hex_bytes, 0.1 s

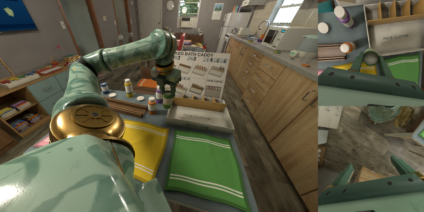R 398 194 -199, 0 100 0, -47 0 88, 110. L 41 267 438, 15 97 21, 82 0 -57, 42. Base. Head 62 38. Camera 433, 0 61 79, 100 0 0

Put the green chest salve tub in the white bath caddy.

80080080080080080000087B86A8077F380D824B58800800800800800
